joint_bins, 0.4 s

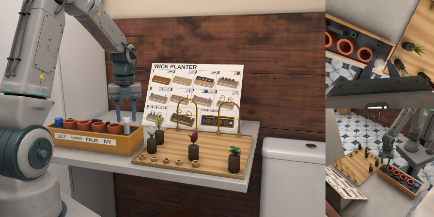R joints -20 19 -2 109 1 52 -31, 494 149 123, 1 1 -100, 76 -66 0, 41. Torso joints 491. Camera -190 -641 427, 72 65 -25, 67 -75 -2

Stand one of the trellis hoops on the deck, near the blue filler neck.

128 125 128 126 128 133 128 95 128
